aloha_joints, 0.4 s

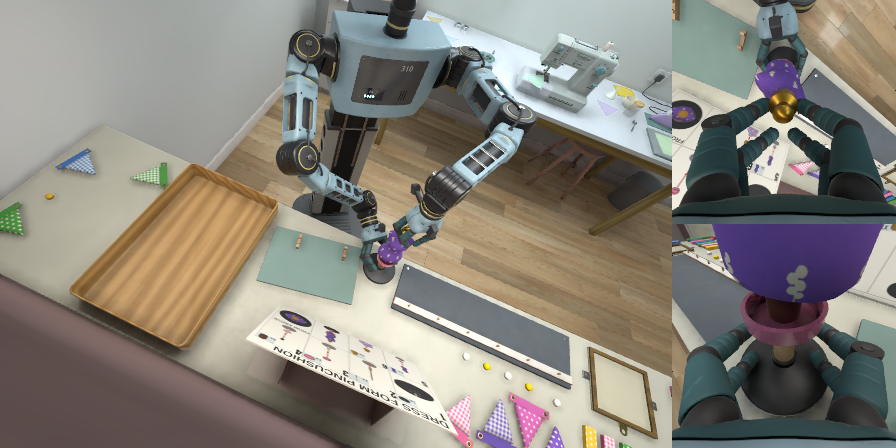R joints 59 12 -122 83 -23 -70 -146, 513 12 41, 92 21 -34, 22 -98 0, 59, tips 19 -38 131, 19 38 131, -19 38 131, -19 -38 131. L joints 95 9 -94 67 -85 89 151, 533 14 267, 0 0 -100, -8 100 0, 22, tips 18 19 131, 19 -20 131, -19 -13 129, -19 12 129. Torso joints 777. Base. Camera 865 -350 937, -49 21 -85, 14 98 16
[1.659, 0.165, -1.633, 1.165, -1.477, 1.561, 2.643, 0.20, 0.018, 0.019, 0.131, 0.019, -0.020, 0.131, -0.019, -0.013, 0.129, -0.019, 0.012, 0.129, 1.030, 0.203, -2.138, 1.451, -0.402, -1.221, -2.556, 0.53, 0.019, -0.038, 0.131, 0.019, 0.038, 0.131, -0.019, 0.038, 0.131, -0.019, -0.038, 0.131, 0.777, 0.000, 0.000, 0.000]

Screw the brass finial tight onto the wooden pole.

[1.646, 0.127, -1.610, 1.155, -1.495, 1.573, 1.660, 0.06, 0.018, 0.005, 0.126, 0.019, -0.002, 0.124, -0.019, -0.002, 0.124, -0.019, 0.000, 0.124, 1.020, 0.195, -2.142, 1.429, -0.392, -1.207, -2.555, 0.53, 0.019, -0.038, 0.131, 0.019, 0.038, 0.131, -0.019, 0.028, 0.130, -0.019, -0.029, 0.131, 0.776, 0.000, 0.000, 0.000]
